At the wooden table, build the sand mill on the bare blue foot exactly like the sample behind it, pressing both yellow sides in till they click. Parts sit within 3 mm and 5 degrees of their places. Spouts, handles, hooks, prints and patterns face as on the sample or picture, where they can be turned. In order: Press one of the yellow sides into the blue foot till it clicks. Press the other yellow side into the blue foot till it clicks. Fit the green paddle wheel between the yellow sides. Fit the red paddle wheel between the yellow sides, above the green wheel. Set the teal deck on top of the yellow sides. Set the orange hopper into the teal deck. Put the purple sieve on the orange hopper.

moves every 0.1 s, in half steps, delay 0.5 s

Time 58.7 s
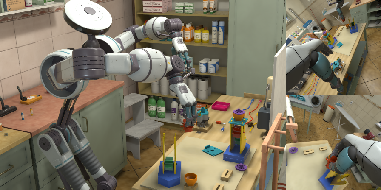C519 R540668644505600503523502403016t522538652i530575654m506575654e446590598 L546649794500600500461500592119t521514652i530370654m506370654e478621911

R496536499500506503500
R499528499
R500516500
hold
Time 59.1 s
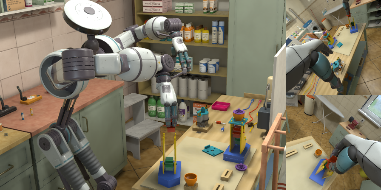C519 R523668640507600502495502400016t522538652i530575654m506575654e438590594 L546649794500600500460500592119t522514652i530370654m506370654e478621911

hold
hold
R499506501499502501500
R499514501497502503500
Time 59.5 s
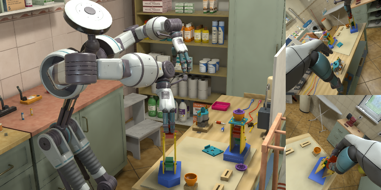C519 R523675640505600502491502400016t522538652i530575654m506575654e439593594 L546649794500600500461500592119t522514652i530370654m506370654e478621911

R501518501499502504500e514500506
R501518501e513498507
R500516500e507500504
R499520499e507510501
R500530500e508514500
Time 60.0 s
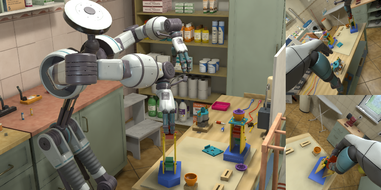C519 R522676640505600501491502400016t522538652i530575654m506575654e440594594 L546649794500600500461500592119t522514652i530370654m506370654e478621911

R500538500
R499546501
R500536500
R500528500
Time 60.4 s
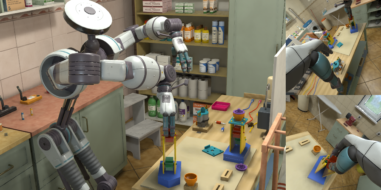C519 R522680640503600500490501401016t522538652i530575654m506575654e443595595 L546650794500600500461500592119t522514652i530370654m506370654e478621911

R500524500
R500520500
R500516500
R500510500
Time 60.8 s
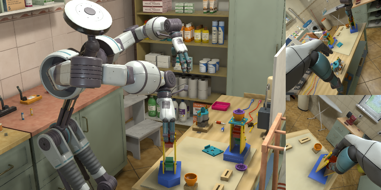C519 R522686640503600501490501401016t522538652i530575654m506575654e444598595 L546649794500600500461500592119t522514652i530370654m506370654e478622911

R500508500
hold
hold
hold
